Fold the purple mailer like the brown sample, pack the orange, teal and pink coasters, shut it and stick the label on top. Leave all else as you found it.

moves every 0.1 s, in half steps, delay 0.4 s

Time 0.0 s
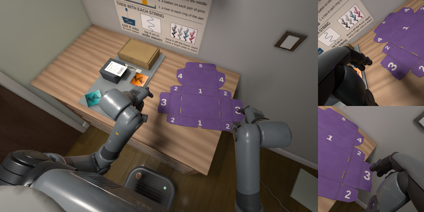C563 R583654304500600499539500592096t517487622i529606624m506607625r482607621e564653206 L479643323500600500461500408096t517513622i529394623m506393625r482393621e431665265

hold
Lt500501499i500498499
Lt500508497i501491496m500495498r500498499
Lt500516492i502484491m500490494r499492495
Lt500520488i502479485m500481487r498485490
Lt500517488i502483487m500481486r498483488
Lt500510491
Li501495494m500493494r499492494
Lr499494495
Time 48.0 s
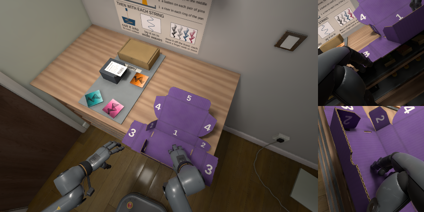C563 R514688267503599487478514597096t517483620i529609622m506608621r482606621e540659167 L438694277529594517449530419094t517508623i529397625m506398625r482398621e351647187

L520504542500502500500t500502500i500497499m500498500r500499500
L516478530498508501500t500502499i501493496m500498499r500497498
L510458518500512500500i500498498
L507450510500514500500i500497497m500497498
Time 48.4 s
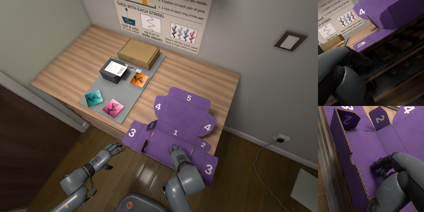C563 R514688267503599487478514597096t517483620i529609622m506608621r482606621e540659167 L437706279535591522451538421096t517517620i529392623m506389622r482390619e356649182

L509452506500516500500t500499500i500499499m500499500r500501501
L509462506498518501500i500498498r500501501
L512468506498518501500t500497501i500500499m500503501r500503502
L515474507500520500500t500498501i500501499m500503501
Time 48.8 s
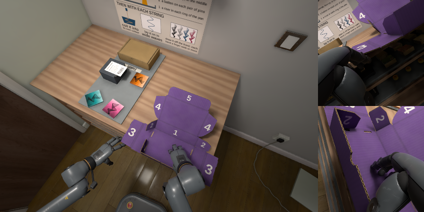C563 R514688267503599487478514597096t517483620i529609622m506608621r482606621e540659167 L440700284536591520447538425096t517520618i530389621m506386621r481386617e353649191

L516476506500522500500t500497502m500503502r500503502
L519480506498520501500t500498501i500499499m500500501r500503502
L521484505498518501500t500493503i500502501m500501501r500504502
L522484504497516500500t500488503i500504501m500504500
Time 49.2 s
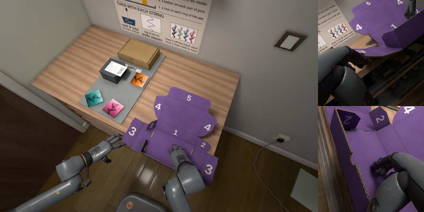C563 R514688267503599487478514597096t517483620i529609622m506608621r482606621e540659167 L442691285538591515438538432096t517519619i529393623m506388622r481387618e344640202

L522486504497514500500t500489503i500505501m500504501r500504501
L527488503499512498500t500488502i500504501m500505501
L527492503499510498500t500495501i500502501m500502501r500504501
L528494502498508501500t500504500i500496499m500503501
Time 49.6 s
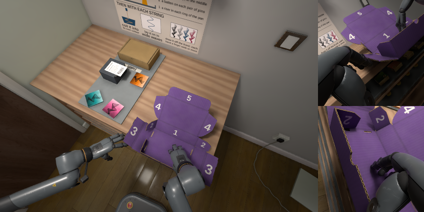C563 R514688267503599487478514597096t517483620i529609622m506608621r482606621e540659167 L445687285540591510428538441096t517514621i529398625m506389623r482391620e340630215

L527496501498506501500t500506500i501493498m500504501r500504500
L529496499i501492498
L529498499501500502500t500499500i501495498m500503500
L529498499504498502500t500496501m500499500r500502500
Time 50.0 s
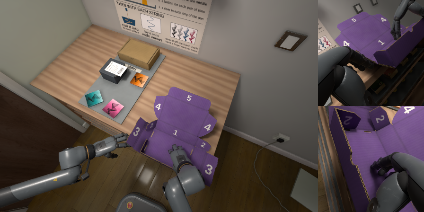C563 R514688267503599487478514597096t517483620i529609622m506608621r482606621e540659167 L450684285542591505424538447087t517502624i528404626m506394624r482395621e340625224

L529500499507496503500t500491502i500501500m500501500r500504500
L529502497507494503500t500486502i500504501m500503500r500503500
L528500498508490504500r500504500
L523498498509488503500t500489501i500504501m500504500
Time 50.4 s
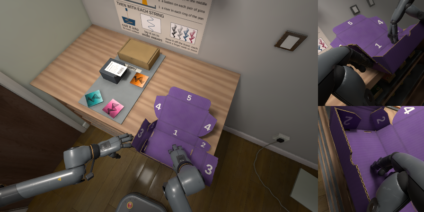C563 R514688267503599487479514597096t517483620i529609622m506608621r482606621e540659167 L456683284541591505423538448091t517507624i528401625m506398625r482398621e343627227

L519492499509488503500t500496500i500501500r500503500
L517488500508490501500t500495500i500501500m500503501r500502500
L518484502509490499500t500499499i500497499m500501500r500502500
L520482501510492498500t500496499i500498499m500502500r500502500
